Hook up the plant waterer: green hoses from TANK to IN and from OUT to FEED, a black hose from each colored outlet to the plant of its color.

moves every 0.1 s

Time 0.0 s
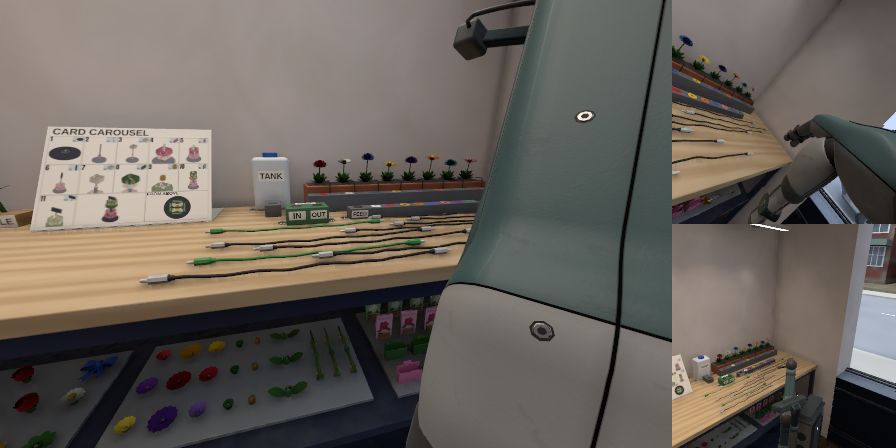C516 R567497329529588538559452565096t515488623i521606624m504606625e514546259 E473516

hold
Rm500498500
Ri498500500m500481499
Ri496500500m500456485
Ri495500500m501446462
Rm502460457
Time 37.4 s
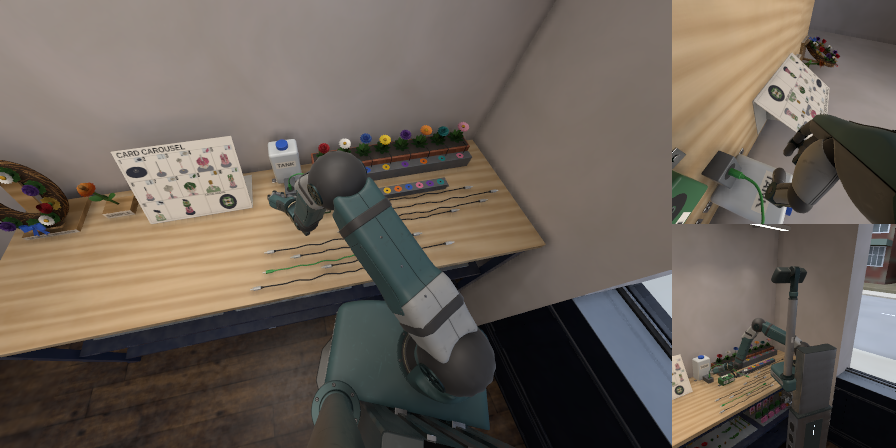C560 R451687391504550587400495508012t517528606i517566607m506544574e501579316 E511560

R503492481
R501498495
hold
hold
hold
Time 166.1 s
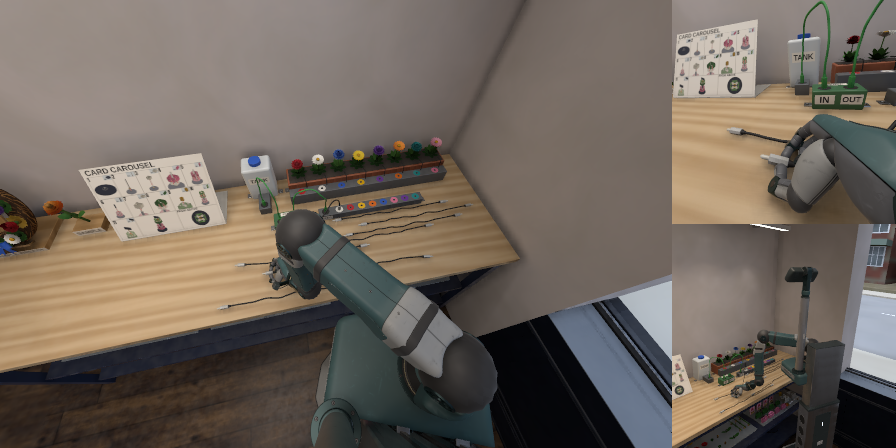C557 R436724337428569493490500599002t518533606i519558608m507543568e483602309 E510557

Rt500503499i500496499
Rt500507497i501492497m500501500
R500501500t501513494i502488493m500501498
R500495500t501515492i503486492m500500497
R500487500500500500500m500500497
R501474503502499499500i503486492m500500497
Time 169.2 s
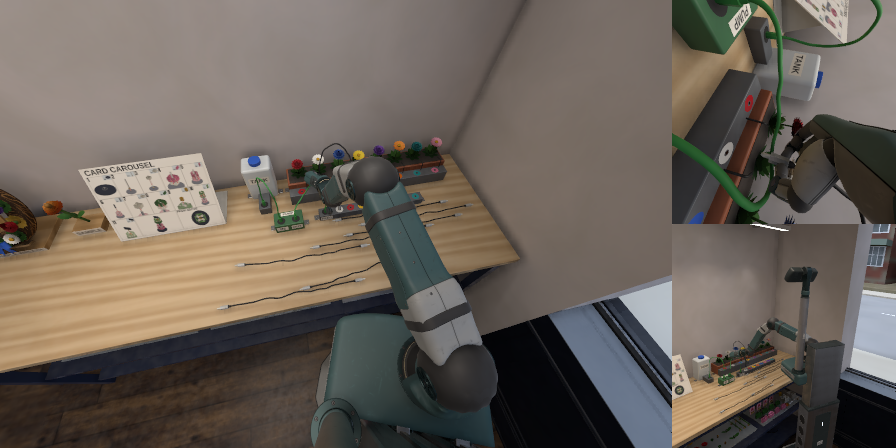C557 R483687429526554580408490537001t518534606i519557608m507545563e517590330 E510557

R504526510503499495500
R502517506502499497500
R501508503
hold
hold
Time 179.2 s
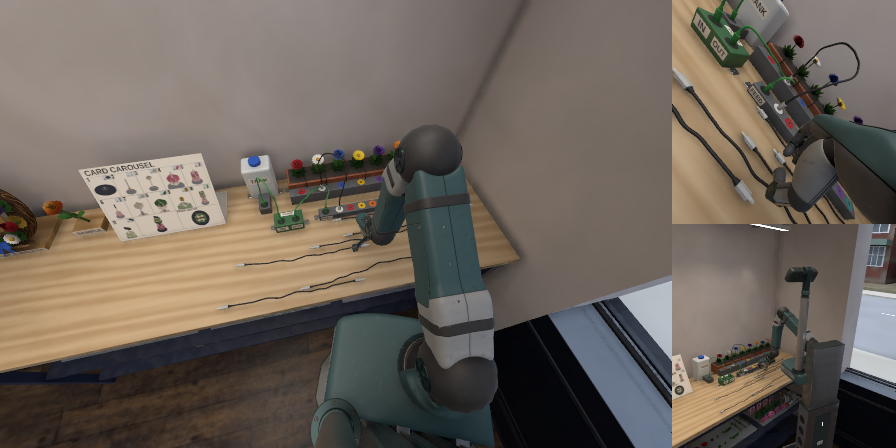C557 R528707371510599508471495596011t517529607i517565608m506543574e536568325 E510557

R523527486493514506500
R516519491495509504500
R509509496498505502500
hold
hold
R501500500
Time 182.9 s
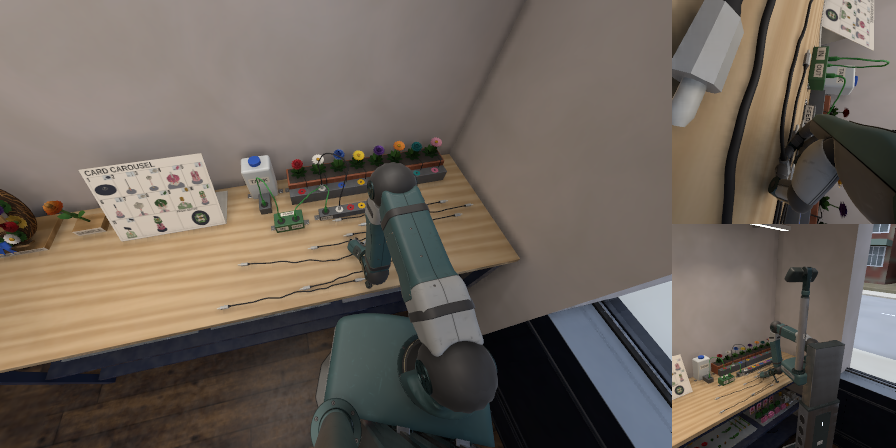C557 R527723368540567563416499554002t518534605i518559607m507543569e529597336 E510557

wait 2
R501502500
R501501500t501505498i501494498
R501495500t501510496i502490496m500501498
R501487501500501501500t502514493i503486493m500500497
R500475503499504505500t501510495i502490495m500500497
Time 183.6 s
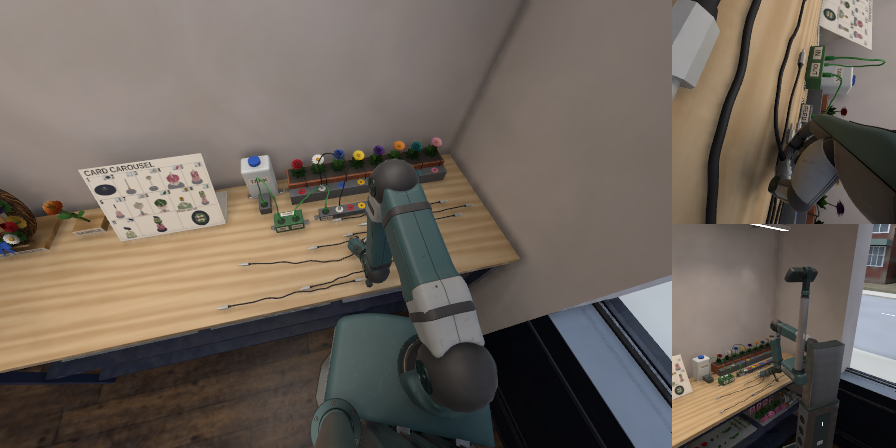C557 R528719368540568562417499555001t518534606i518557608m507544567e529594335 E510557

R499467506498507510500t501507496i502493496m500500497
R498465511498511516500
R498468515497514520500i501493496m500501498
R498476517497515522500
R497483517497515522500
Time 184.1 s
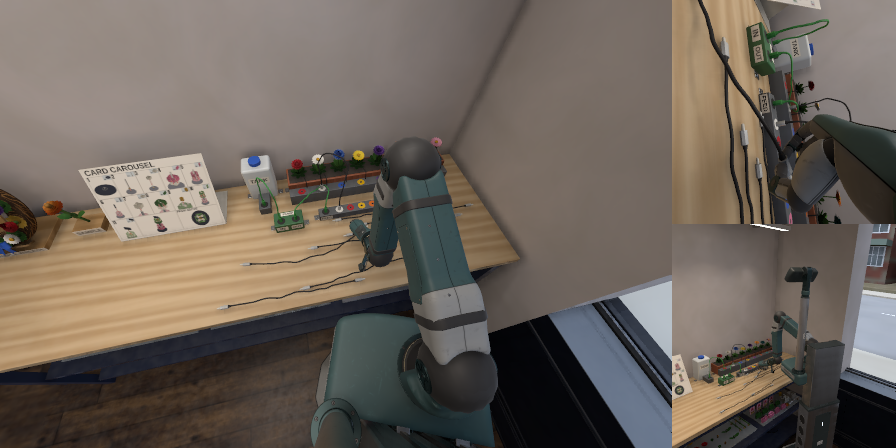C557 R526703375527583550437476574002t518534605i519558608m507545563e532577330 E510557

R496488517497514522500t500508496i501492496m500501499
R496491518497514522500i501491496
R497493518498515522500
R497494518498514522500t501509495i502491495
R496495518498514523500
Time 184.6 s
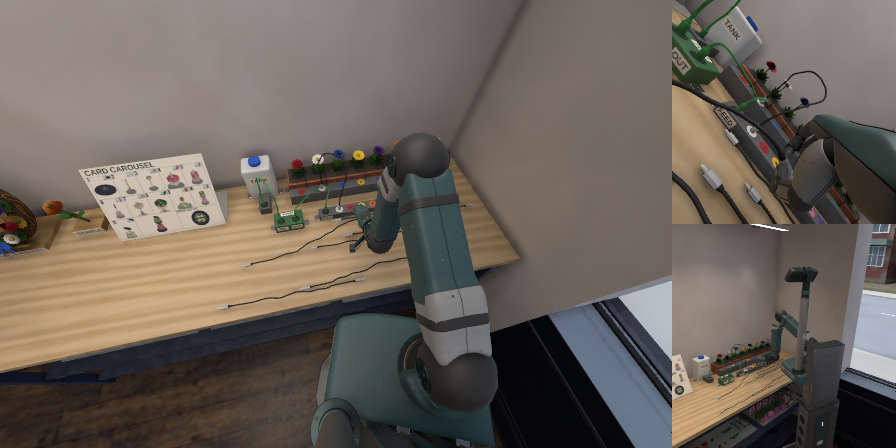C557 R523699385502591541473461588002t517535605i519558608m507545563e535574329 E510557

R496496519498514523500
R496497518497514523500i502490494
R496497518497513523500t502510495
R496497518498513523500i502489494
R497499518498513523500t502511494i501488493
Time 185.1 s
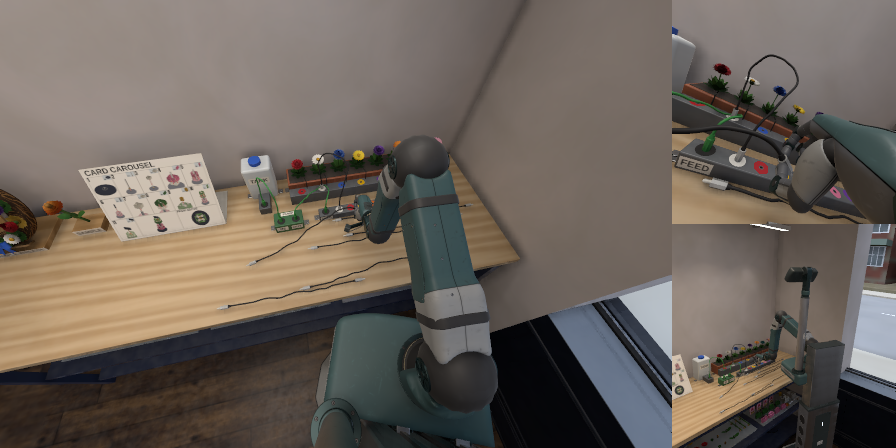C557 R519697395472588540514463592001t517535605i521557608m507545563e536576330 E510557

R497500519498513523500t502512494
R496501519498513524500
R496504518498513524500t502513493i502487493
R496507518498512524500t503513493
R496511518498512523500i501487492
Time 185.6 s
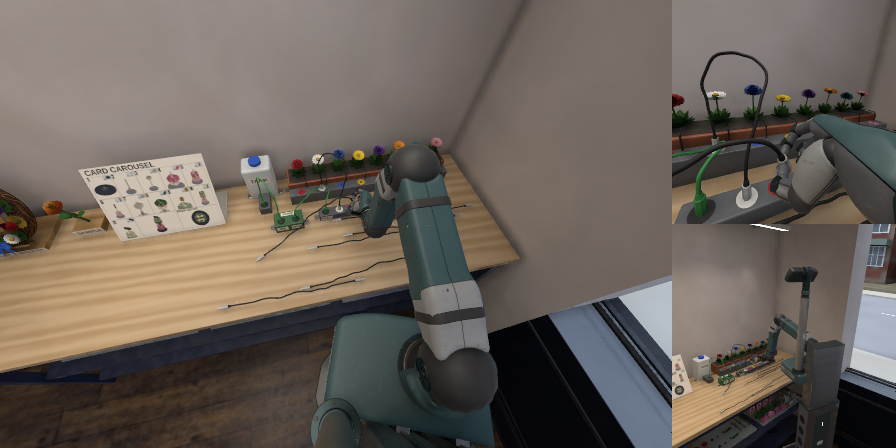C557 R515699406446571546549482585001t517535605i523557608m507545563e536583333 E510557

R496515517498511522500
R498515513499508517500
R499513508499506511500
R500507504500503506500
R501502501
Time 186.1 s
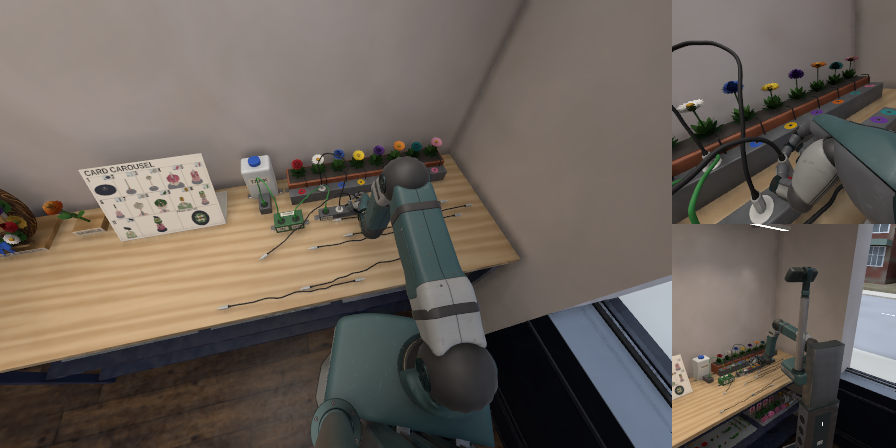C557 R514705411436557552561496579001t517535605i520557608m507545563e535593336 E510557

R501500500500500500500
hold
hold
hold
R500501500500502504500t504514492i502486491
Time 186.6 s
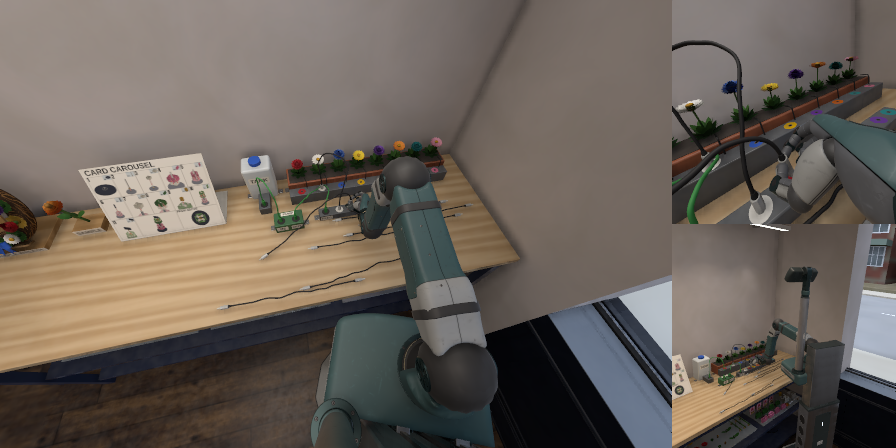C557 R514705411437558552561496579001t517535605i520557608m507545563e535594336 E510557

R501503500500504509500t504515491i502485490
R501504500500505510500i503485491
R500504499500504509500
R500506499500503506500
R500507500
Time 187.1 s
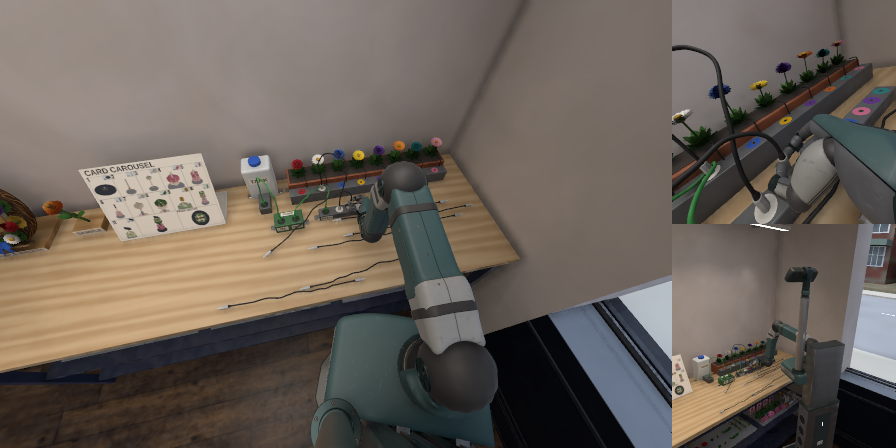C557 R514707411432547556566506574001t519535605i518557608m507545563e535597337 E510557

R501507500
R500507500
R500507500
R500508499
R500508498
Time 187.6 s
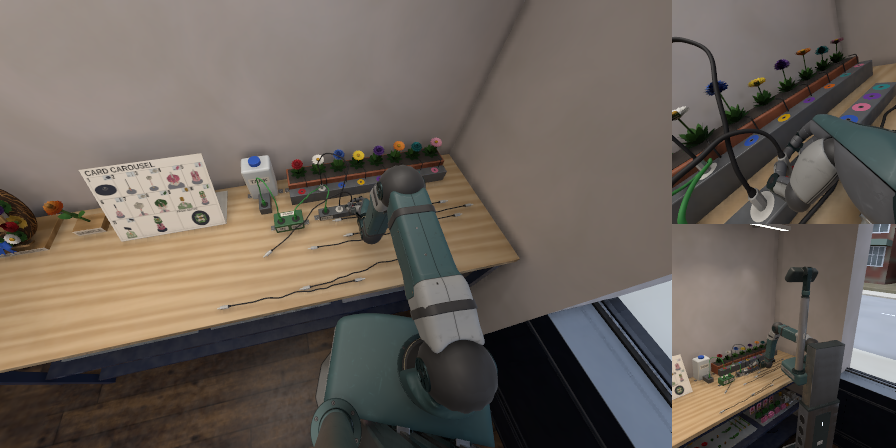C557 R514710412432547557566506575001t521535604i518557607m507545563e534601338 E510557

hold
hold
hold
hold
hold
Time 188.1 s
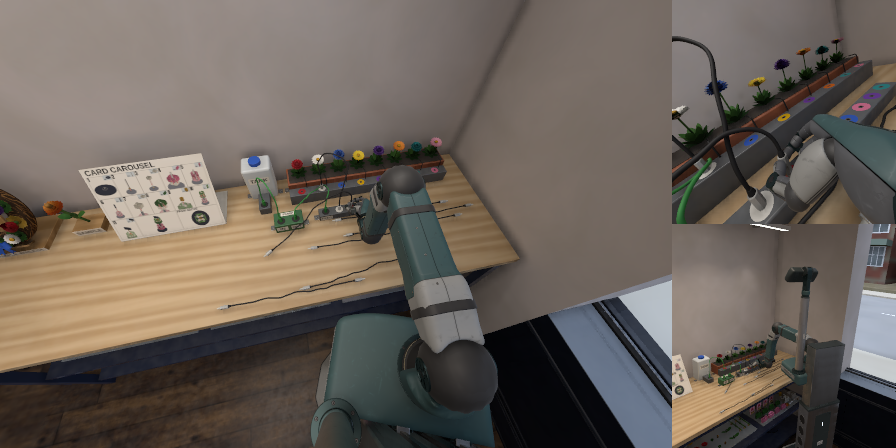C557 R514710412432547557566506575001t522535604i518557607m507545563e534601338 E510557

R500499498t498515492
R500492499
R500488500
R500488500
R500493500
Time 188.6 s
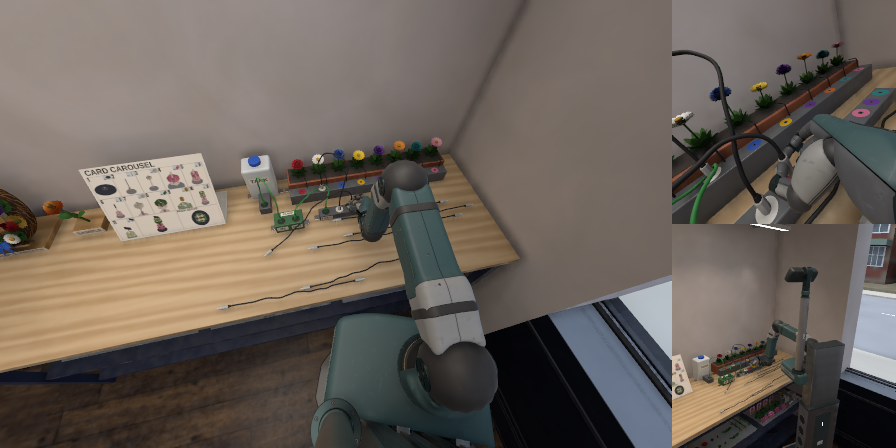C557 R514705411432547556566506574001t518535605i518557608m507545563e535596337 E510557

hold
hold
hold
hold
hold
R500501500503500500500
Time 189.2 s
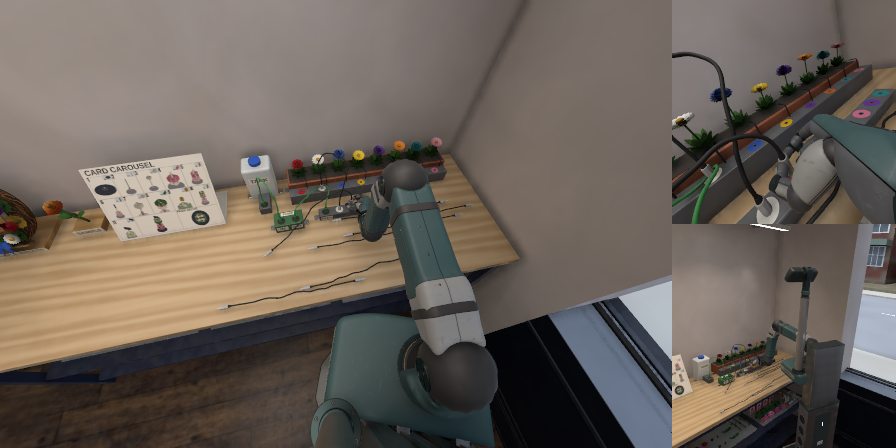C557 R514705411432547557566506575001t518535605i518557608m507545563e535596337 E510557

R499503500506500500500
R499503501507500500500
R500503501507500500500
R500505500505500501500
R500507499
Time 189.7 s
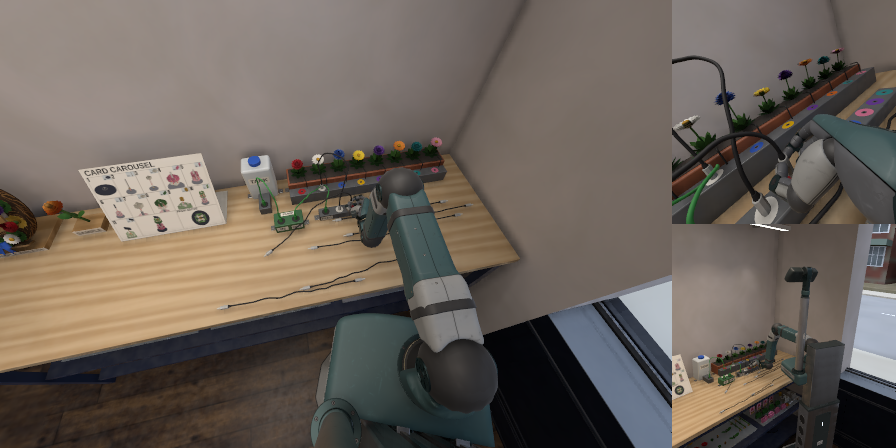C557 R514707411432541561566499575001t518535605i518557608m507545563e535603338 E510557

R500507500
R500507500
R500508499
R500508499
hold
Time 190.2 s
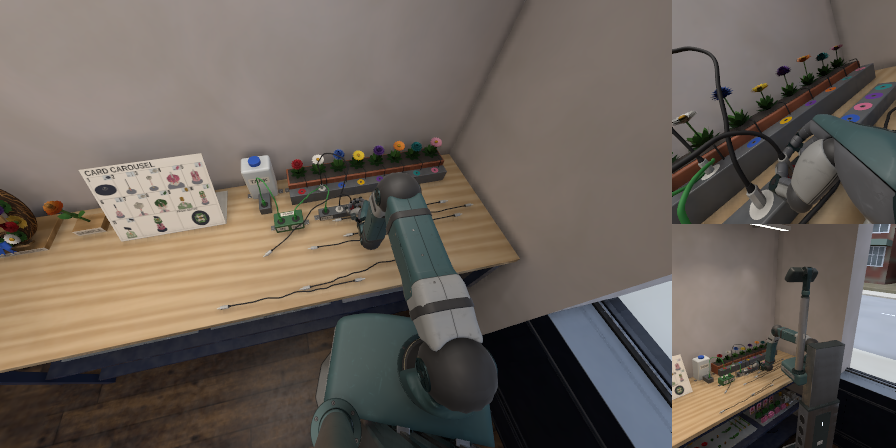C557 R514710411432540561566498575001t518536605i518557608m507545563e534607338 E510557

R500504500
hold
hold
R500505499i504483489
R499506499t501516491
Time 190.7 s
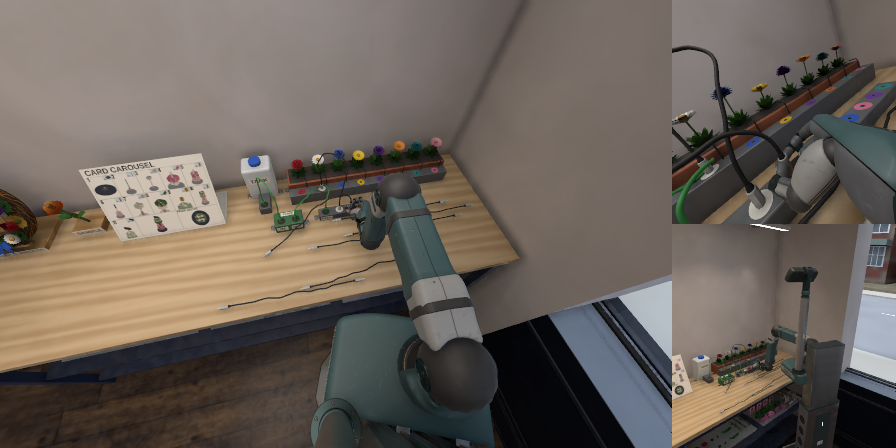C557 R514711412432540561566498575001t519535605i518557608m507545563e534607339 E510557

R499508498
R499511498
R499513497
R499514497
R499511497
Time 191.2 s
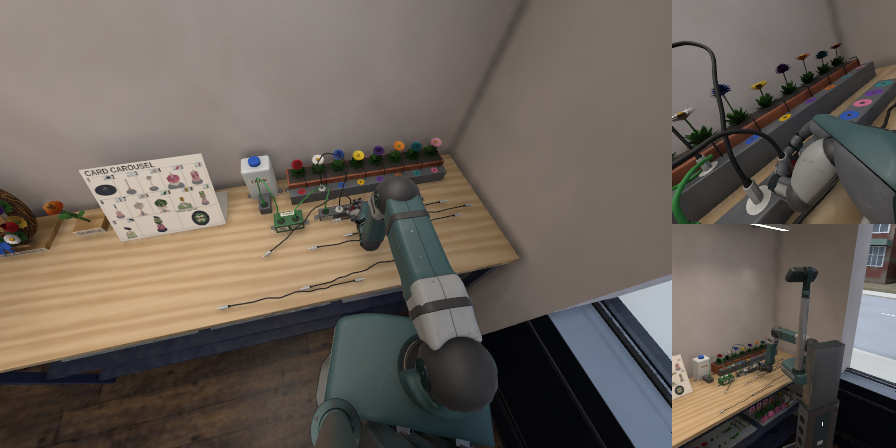C557 R513713412432540561566498575001t519536604i518558608m507545563e534609339 E510557

hold
R500510497
hold
R500509497
R500507498
R500504498t500512495i503486492
R500501498499500500500t500504499i501495498
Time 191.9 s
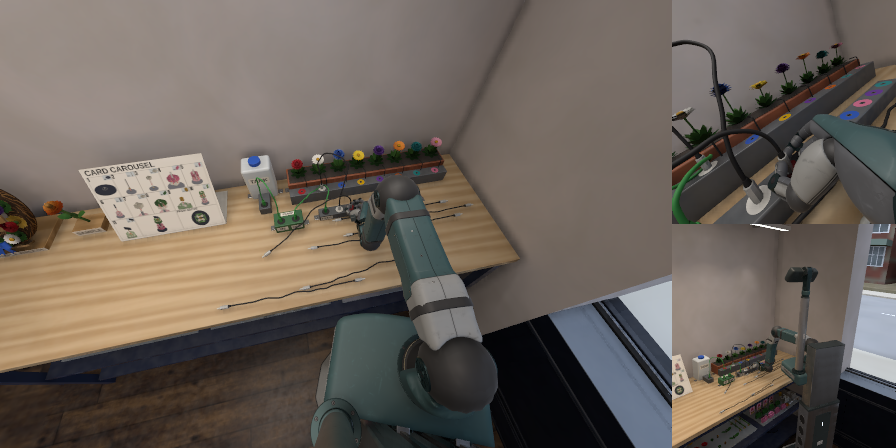C557 R513712411432540561566498575001t519536604i518558608m507545563e534609338 E510557

R499499499t500499500i500501500
Rt501497500i500502500
Rt501495500i500504499
R500500500t499492502i499505499m500499505
R501499499t498496502i499505500m500498507
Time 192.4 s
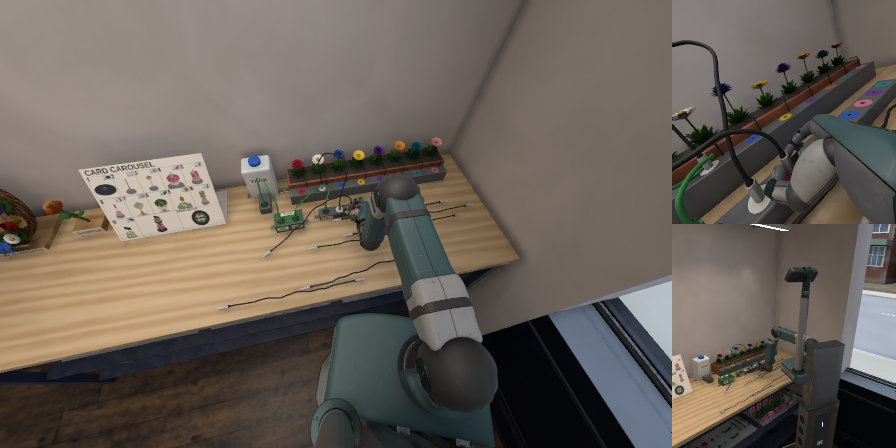C557 R513712411432541561566498575010t519529605i518564607m507545566e534608338 E510557

R503496497i499503500m500498507
R506494495500501500500i500501500m500500506
R511490491500502500500i500499500m500500504
R515486485500502499500m500500503
R522484475499502496500
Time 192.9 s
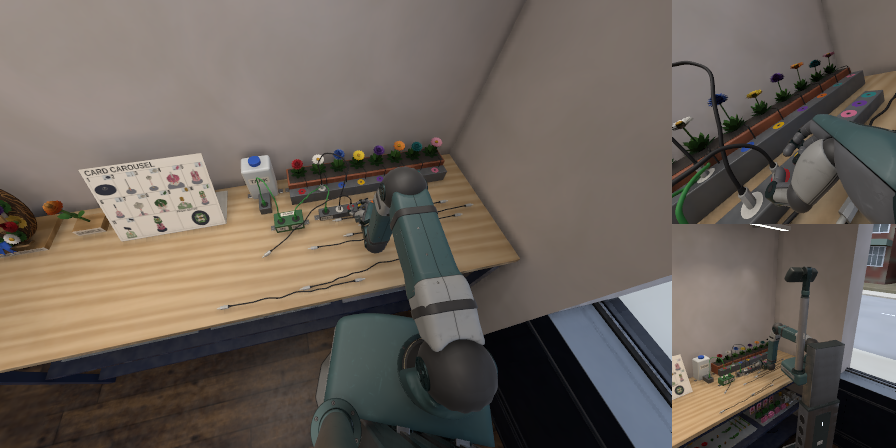C557 R519707405434542562568497573011t518529606i517565608m507543573e536602338 E510557

R527483465497502493500
R520478458495499489500
R506472458494495485500
R485465468494490484500
R466460479494486485500
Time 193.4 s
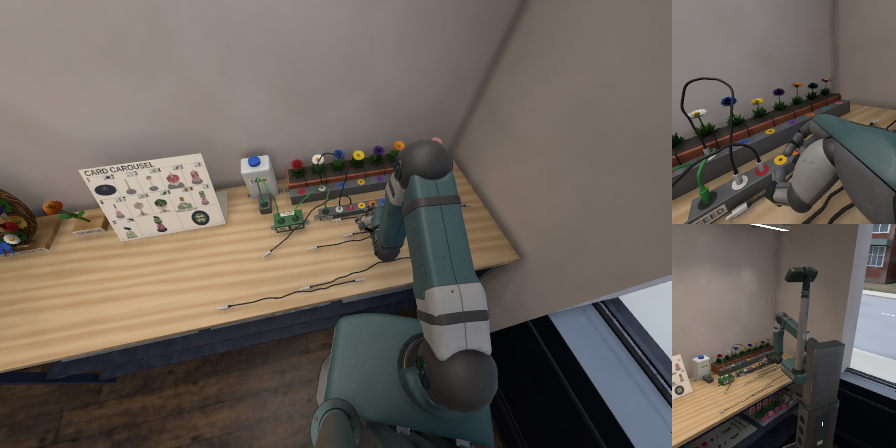C557 R522692385442562552559489580010t518529606i517565608m507543574e539580332 E510557

R455460485494483486500
R450464487495481485500
R446472487496480485500
R444480487496479485500
R443490486496478484500
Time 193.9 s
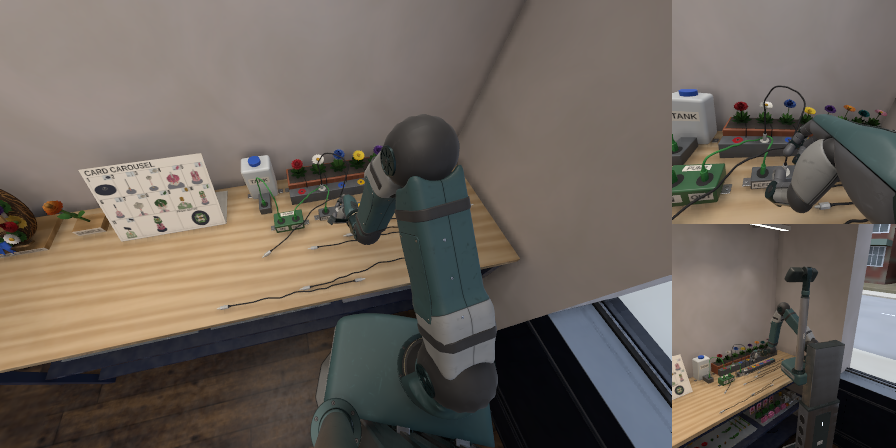C557 R496678377449582525523484596010t518529606i517565608m507543574e528557315 E510557

R443499486497478484500
R443504486498478485500
R443506486498478485500
R443508486499477485500
R444511486499477486500
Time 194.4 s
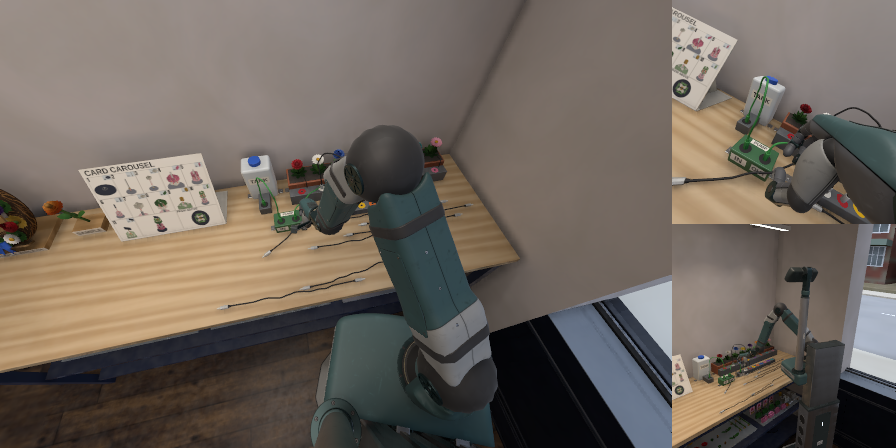C557 R467681369469595504476488596010t518529606i517565608m507543574e515556308 E510557

R445518486500478486500
R447527486500479487500
R453537487500481489500
R460544489501484491500
R467547491501487493500
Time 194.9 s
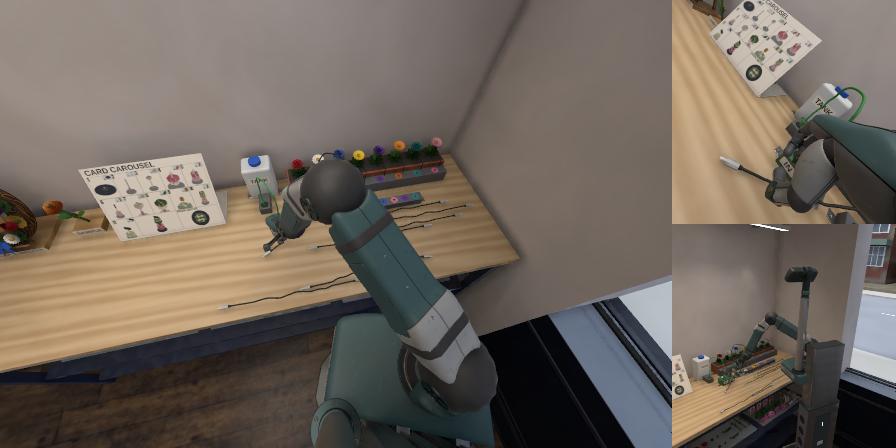C557 R443700363491600497442497581010t518529606i517565608m507543574e499571309 E510557

R472545492501489494500
R480535494501492496500
R487524496501495498500
R493512497500498499500
R498504499
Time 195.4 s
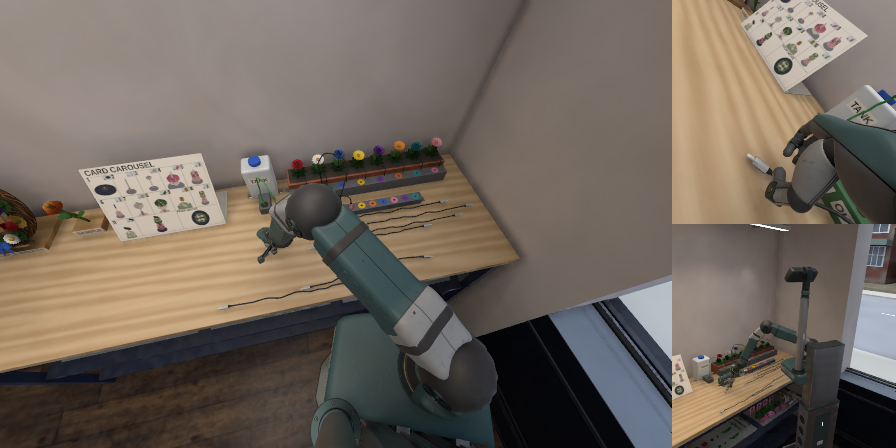C557 R435714360497600497433500574010t518529606i517565608m507543574e491586311 E510557

hold
hold
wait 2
R498509498501499500500
R495518496501498500500
R495520496500498499500
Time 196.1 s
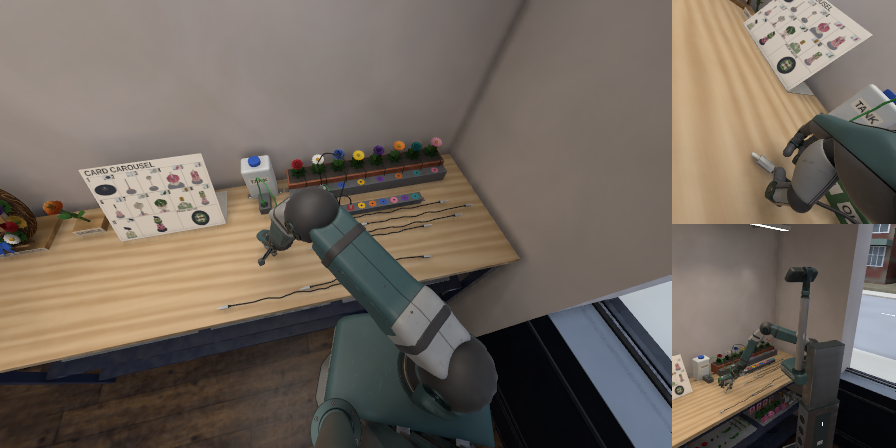C557 R434718359497600498432500573010t518529606i517565608m507543574e489589311 E510557

R497516498t500505500i501495500
R499512499
R500509499i501495500
R500505499i500495500
Ri500495500
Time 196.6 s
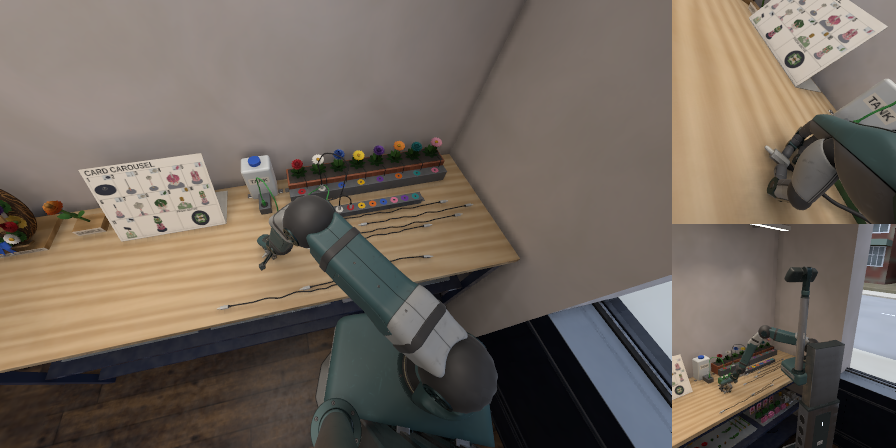C557 R433724359498600497431500573003t518533606i518559608m507543574e488595312 E510557

Rt500498499i500499499
R501501500t500499499m500500498
Rt500503499i500498499m500500497
R500501500t500503500m500500497
Rm500500497
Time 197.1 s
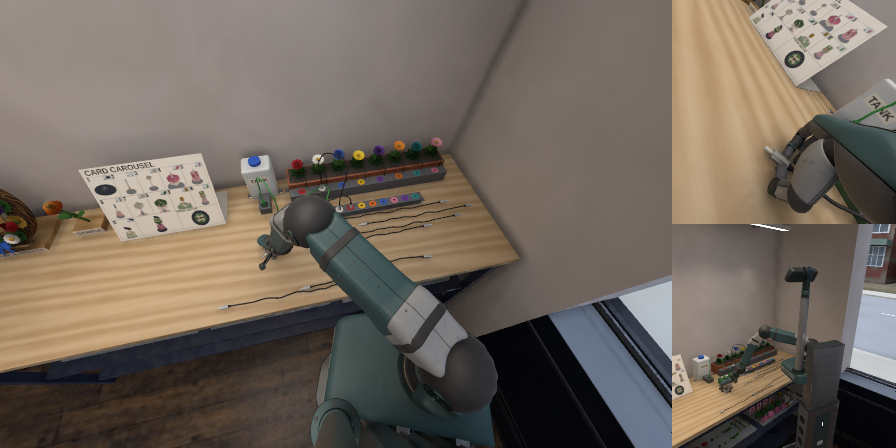C557 R433724359498600497431500573003t518533606i518558607m507543571e488595312 E510557

R501501500500501501500
R501502500499507506500m500500498
R502502501497514512500
R503502502495517514500
R502502502494517515500
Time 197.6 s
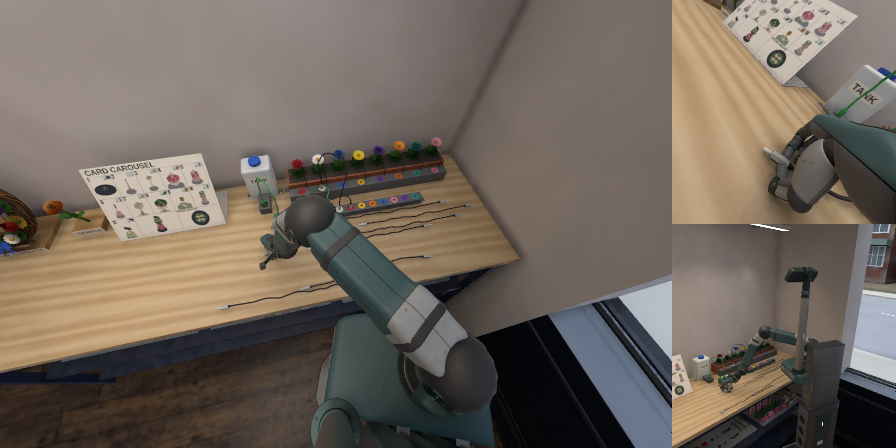C557 R433724359483598495445494583002t518534606i518558608m507543568e488596313 E510557

R502502502494517516500
R502503502494517516500
R502503502494516517500
R502503503494516517500
R502504503494515517500
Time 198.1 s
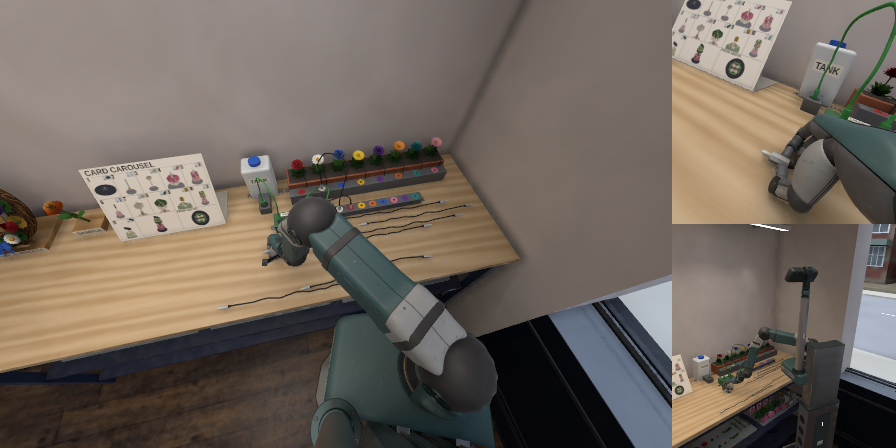C557 R432724360452588495476493597002t518534605i518559608m507543568e489599314 E510557

R502504502494514518500
R502504502493514518500
R502503502493513517500
R501503502496508511500
hold
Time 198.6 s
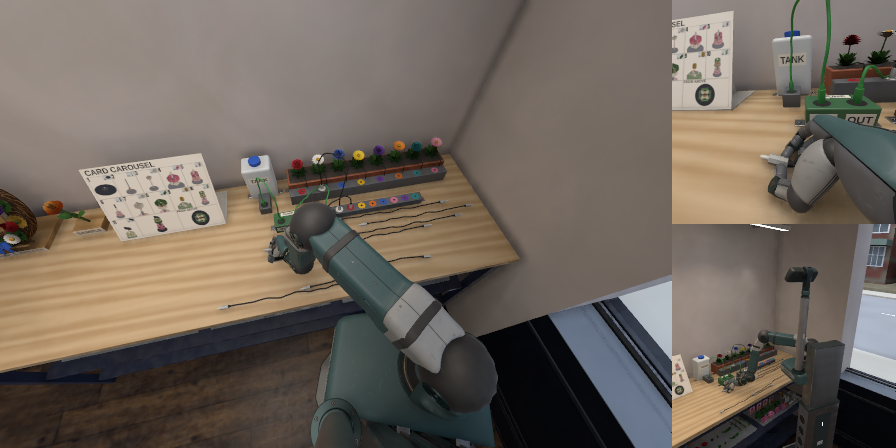C557 R432724361429570500499500600002t518533606i518558608m507543568e489605316 E510557

hold
hold
hold
R500501500t500505498i501494498
R500495500t501510496i502490495m500501499
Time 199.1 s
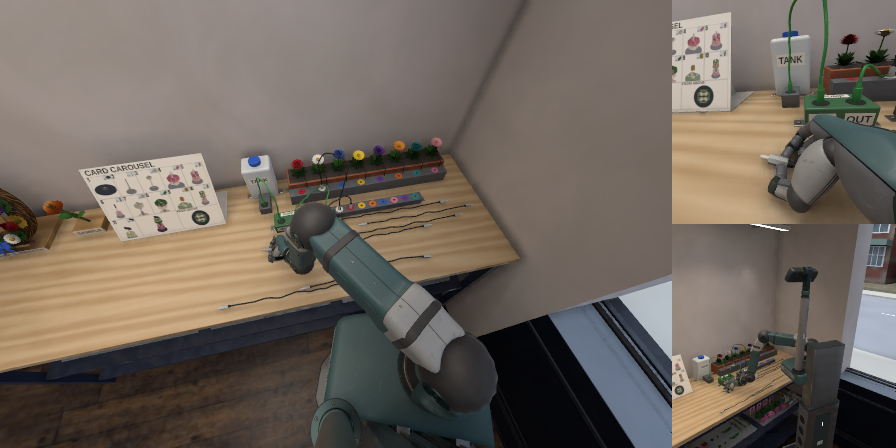C557 R433724361428570500500500600002t518534606i518558608m507543568e489605316 E510557

R500487500t501515493i503485492m500501498
R501474502501499499500t501515492i503485491m500500497
R502464504503498498500m500500497
R503453507505497496500t502515492
R505445510506496494500m500501498
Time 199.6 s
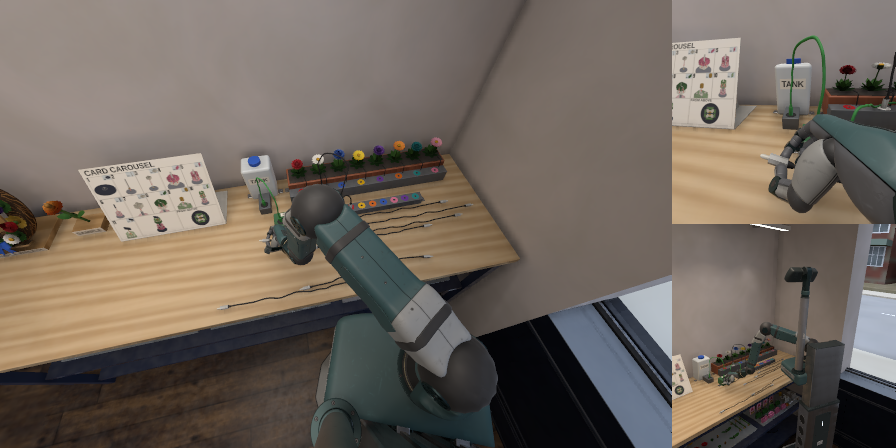C557 R434705364432573502496494600001t518534607i519557608m507544564e492590314 E510557

R506441514509495492500
R507443517511493490500
R509454521514492487500
R511466525516490485500
R512477527517490483500
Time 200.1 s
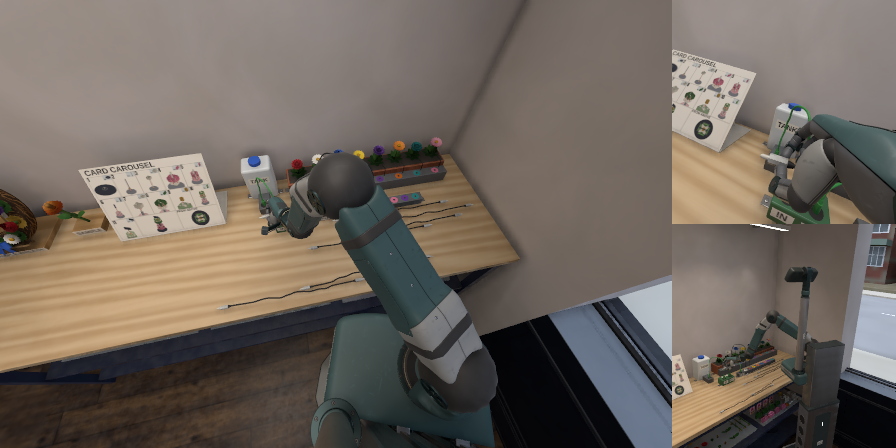C557 R439680376449585513477472593002t518534607i519557608m507545563e502568310 E510557

R513484527517490482500
R512489526517490482500
R513493526517490482500
R513495526517490482500
R512496526516490482500
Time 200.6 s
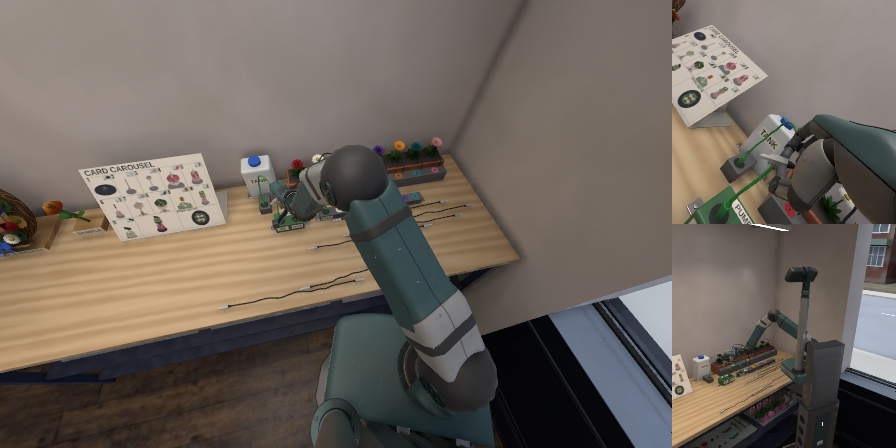C557 R447676391476591534448458574002t518534607i519557608m507545563e506567312 E510557

R512496526516490481500
R513496526516490481500
R513497526516491481500
R513497525516491480500
R513498525516491480500
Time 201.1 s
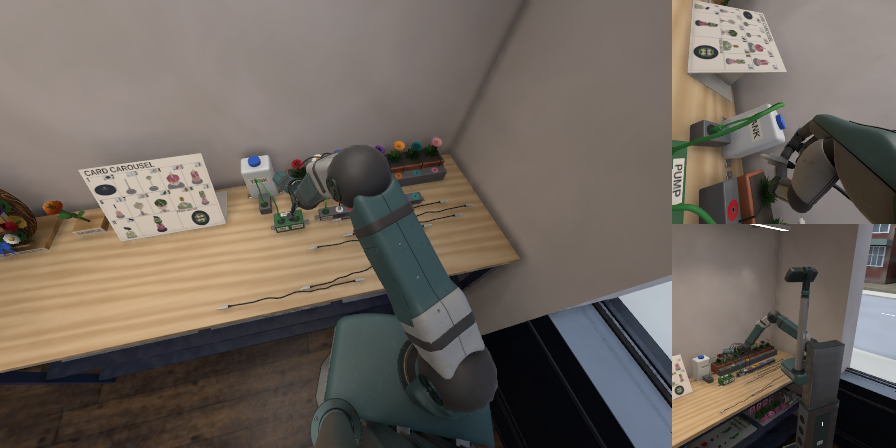C557 R455673406500581559421464550002t518534607i519557608m507545563e509570316 E510557

R512501526515491480500
R512508527515492480500
R512515528515492480500
R510529529514493481500
R508540527512494483500
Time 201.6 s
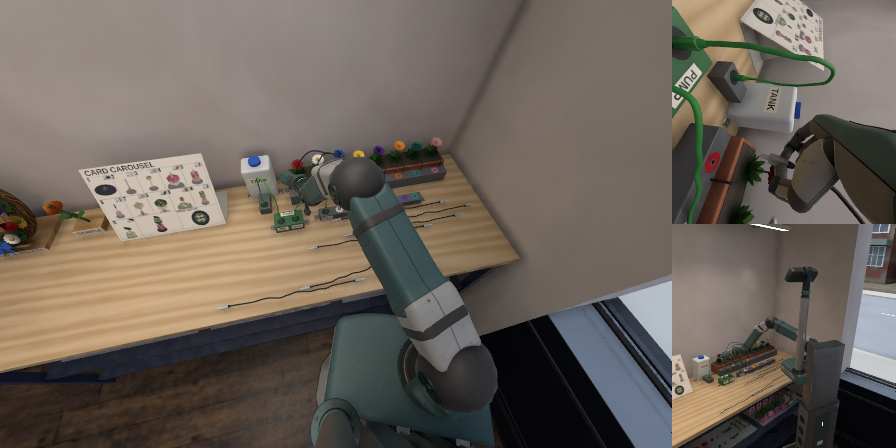C557 R461682422515559579405485529002t518534606i519557608m507545563e509582324 E510557

R505541521508496488500
R503535515506497492500
R502525509504498495500
R501516505502499497500
R500508502
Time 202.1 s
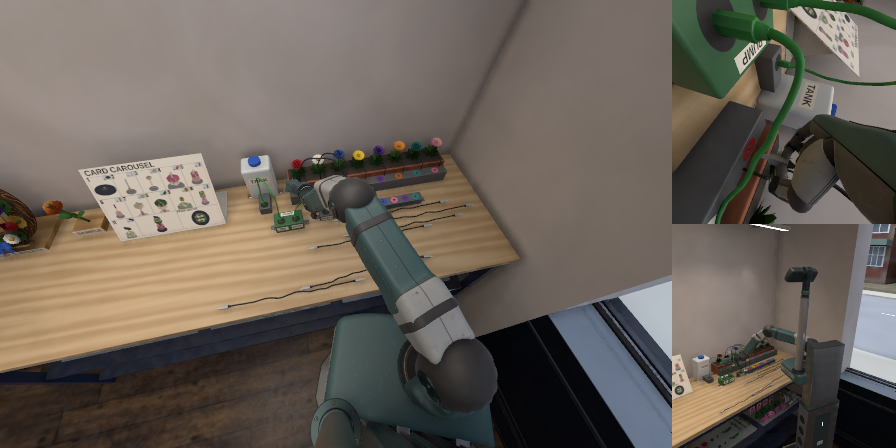C557 R463697429519550584403495524002t518534606i519557608m507545563e508601329 E510557

hold
hold
hold
hold
R500502500500501502500t502518490i503484490
R499504500500501504500
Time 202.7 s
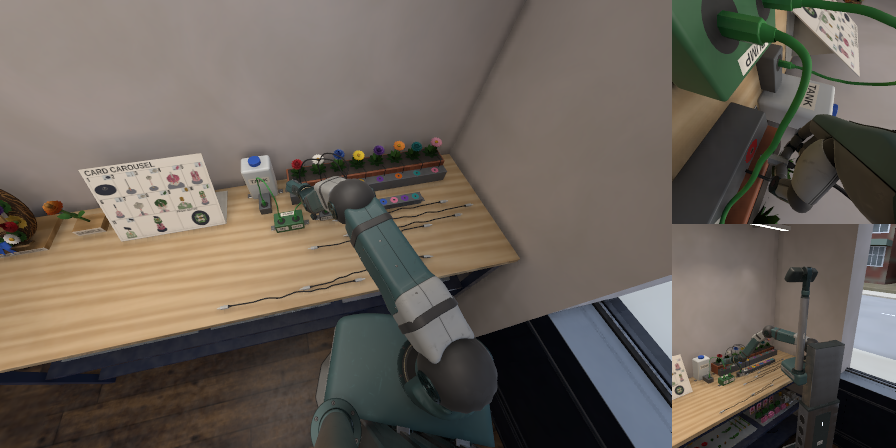C557 R463698429518551584403493525001t518534607i519557608m507545563e508602329 E510557

R499506500500501503500i503483489
R500508500
R500508500
R500507500
R500508499
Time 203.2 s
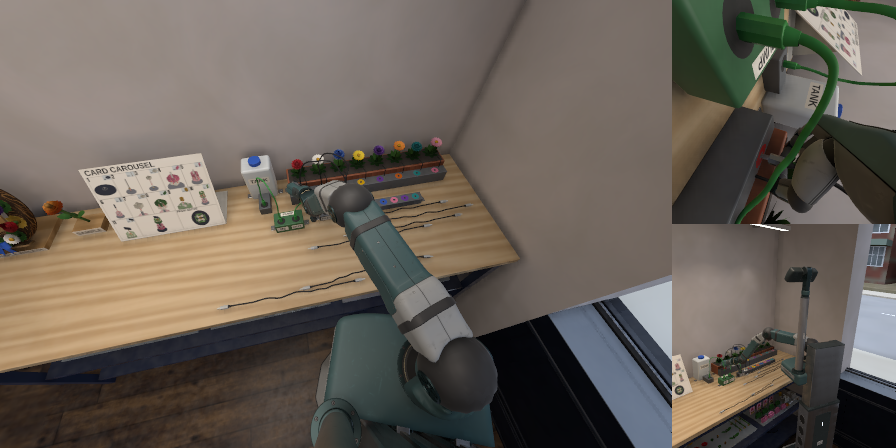C557 R462701429518551584404491526001t517534607i519556608m507545563e508606329 E510557

R501509498
R501508499500500500500
hold
hold
hold
R501507499
